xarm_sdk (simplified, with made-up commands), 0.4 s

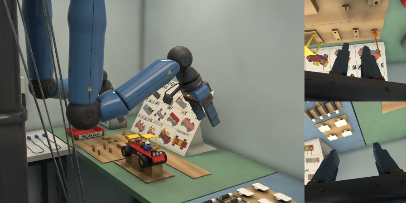R 439 -281 259, 50 -7 -87, 14 99 0, 68. L 482 340 106, 48 -1 -88, 26 96 13, 26. Base. Camera -414 -1189 595, 56 80 -23, 82 -57 2
right.set_servo_cartesian([438.5, -281.3, 258.9, -179.9, 30.1, 172.1])
right.set_gripper_position(619)
left.set_servo_cartesian([481.5, 339.9, 106.5, 171.7, 27.4, 161.0])
left.set_gripper_position(238)
base.move(0.0, 0.0, 0.0)

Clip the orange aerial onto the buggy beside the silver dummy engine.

right.set_servo_cartesian([438.7, -281.3, 258.8, -179.9, 30.1, 172.1])
left.set_servo_cartesian([510.1, 396.2, 85.9, 180.0, 34.8, 178.9])
left.set_gripper_position(242)
